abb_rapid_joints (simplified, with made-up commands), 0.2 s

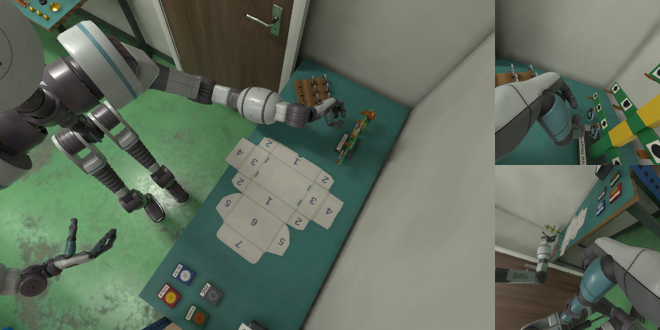R joints -6 80 -30 120 164 -46 -38, 236 -210 85, -56 83 -3, 81 53 -26, 119, tips 21 -14 152, 30 130 154, 6 130 155. L joints 17 32 29 96 -16 -65 122, 561 847 86, 72 38 -58, 49 -87 3, 6, tips 24 -40 133, 27 -77 135, 9 -54 93. Torso joints 481. Base. Camera 739 139 1183, -26 22 -94, 67 75 0
T_ROB_R: MoveAbsJ [-6.0,80.1,-30.3,119.9,163.9,-45.9,-38.5], v10, fine, tool0;
T_ROB_R: g_MoveTo 119.0;
T_ROB_R: Set_thumb [21.4,-13.6,151.9];
T_ROB_R: Set_index [29.9,129.6,153.6];
T_ROB_R: Set_middle [5.8,130.3,154.5];
T_ROB_L: MoveAbsJ [17.1,31.6,29.3,96.2,-15.7,-65.0,122.4], v10, fine, tool0;
T_ROB_L: g_MoveTo 5.7;
T_ROB_L: Set_thumb [24.0,-39.6,133.0];
T_ROB_L: Set_index [26.8,-76.8,134.8];
T_ROB_L: Set_middle [8.8,-54.4,92.8];
Set_torso [481.2];
Set_base [0.0,0.0,0.0];

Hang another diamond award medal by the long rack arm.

T_ROB_R: MoveAbsJ [-5.9,80.0,-30.3,119.9,163.8,-45.9,-38.4], v10, fine, tool0;
T_ROB_R: Set_thumb [21.2,-13.5,151.9];
T_ROB_R: Set_index [30.0,129.5,153.6];
T_ROB_R: Set_middle [5.7,130.2,154.5];
T_ROB_L: MoveAbsJ [13.7,29.2,33.0,99.5,-18.5,-69.0,124.5], v300, fine, tool0;
T_ROB_L: g_MoveTo 5.8;
T_ROB_L: Set_thumb [24.1,-39.4,132.9];
T_ROB_L: Set_index [26.8,-76.9,134.8];
T_ROB_L: Set_middle [8.8,-54.5,92.9];
Set_base [0.0,0.1,0.0];
